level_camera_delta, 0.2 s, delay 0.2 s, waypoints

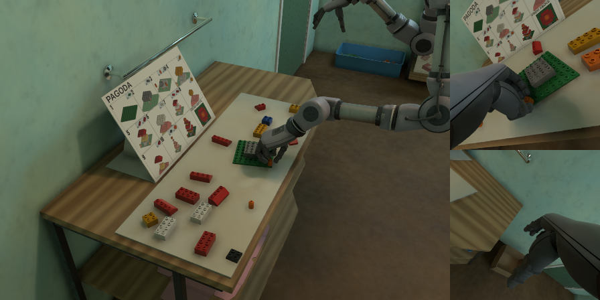R 434 590 1672, 3 100 9, -91 -1 41, 96, tips 15 -12 123, 26 105 124, 5 106 125, -16 106 122, -40 102 103. L 146 784 1026, -3 100 -1, 98 3 -19, 17, tips 15 -32 124, 22 -64 125, 5 -63 125, -12 -43 56, -28 -40 51. Base. Camera 1583, 0 59 81, 100 0 0

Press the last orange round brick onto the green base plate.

R500500500500500500500t500500500i500500500m500500500r500500500 L490470460501488500515t500508501i500494501m500492500r500502509l500502507 B500501500
